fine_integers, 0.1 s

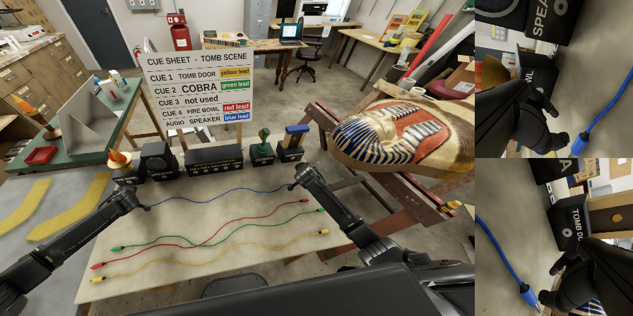R 510 -397 38, 1 -54 -84, 100 1 0, 14, tips 12 21 104, 13 58 106, 6 37 63, -8 34 56, -18 33 51. L 505 408 37, -1 54 -84, -100 -2 0, 14, tips 12 -21 104, 13 -58 105, 5 -37 63, -8 -34 55, -18 -33 50. Base. Camera 130 -11 682, 64 -10 -76, -15 -99 0
51040,-39653,3810,18808,19049,-5578,1418,1234,2072,10414,1263,5822,10558,558,3678,6258,-845,3371,5590,-1808,3281,5052,50550,40803,3693,-19170,18786,5702,1410,1238,-2067,10413,1291,-5789,10547,538,-3686,6254,-816,-3373,5542,-1786,-3311,5038,0,0,0

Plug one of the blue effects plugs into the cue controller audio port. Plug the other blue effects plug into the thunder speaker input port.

50733,-39646,3632,18807,19051,-5580,1394,1230,2069,10414,1196,5836,10470,555,3677,6265,-850,3369,5596,-1787,3284,5061,50151,40829,3563,-19170,18788,5705,1378,1232,-2064,10413,1196,-5836,10470,534,-3682,6260,-819,-3372,5548,-1764,-3314,5046,-4,0,0
